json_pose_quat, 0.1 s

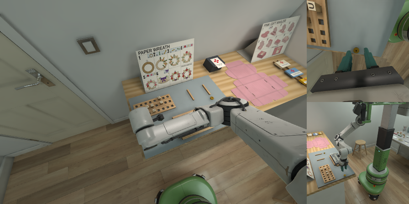R 634 170 97, 0 -1 -100, -94 -33 0, 38. Base. Head -20 61. Camera 504 173 670, 46 -17 -87, -34 -94 0
{"arm": {"position": [0.634, 0.170, 0.097], "rotation": [0.003, 0.816, -0.578, 0.004], "gripper": 0.038}, "base": [0.000, 0.000, 0.000], "head": [-0.351, 1.063]}

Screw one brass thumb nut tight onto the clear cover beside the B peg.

{"arm": {"position": [0.638, 0.190, 0.070], "rotation": [0.002, 0.854, -0.520, 0.004]}, "head": [-0.348, 1.063]}
